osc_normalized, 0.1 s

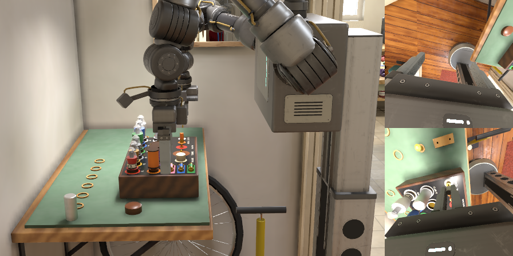R 362 -364 155, 0 0 -100, -100 1 0, 11. L 388 359 273, 0 0 -100, 0 -100 0, 110. Base. Camera 336 1381 644, 0 -96 -29, -100 1 -2

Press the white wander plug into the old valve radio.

[0.003, 0.004, -0.036, 0.000, 0.000, 0.000, 0.99, 0.000, 0.000, 0.000, 0.000, 0.000, 0.000, -1.00, 0.000, 0.000, 0.000]
